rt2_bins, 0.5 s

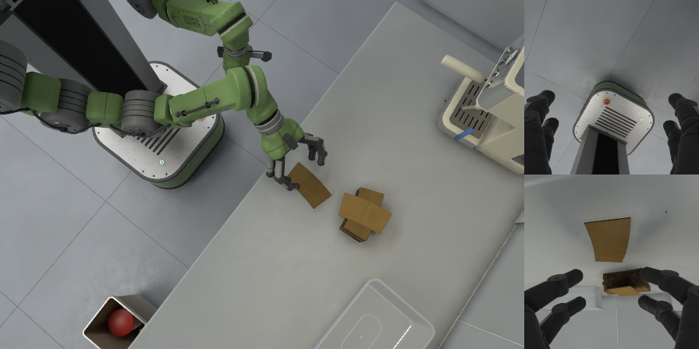R 661 54 879, 71 -10 -70, 15 99 0, 63, tips 18 -39 141, 18 40 141, -18 39 141, -18 -39 141. L 339 207 729, 0 0 -100, 48 -88 0, 126, tips 18 74 147, 18 -74 147, -18 -74 147, -18 74 147. Camera 695 -131 1702, -13 14 -98, 80 60 -2

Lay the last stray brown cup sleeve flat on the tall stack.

0 121 128 119 129 127 126 134 128 130 126 128 126 126 128 126 126 128 130 126 128 128 128 128 128 128 0 128 128 128 128 128 128 128 128 128 128 128 128
